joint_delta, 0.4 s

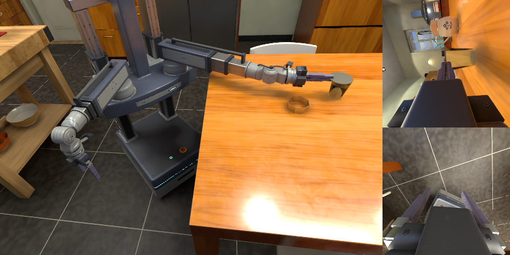R joints 50 5 5 0 -90 18, 314 -484 634, 0 0 -100, -93 -38 0, 80. L joints 19 67 70 -90 -23 0, 739 497 872, 75 66 0, 0 0 -100, 2. Torso joints 382. Camera 1047 -416 1416, -60 39 -70, 61 79 -7

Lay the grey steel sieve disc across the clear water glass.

L500500500502500498524
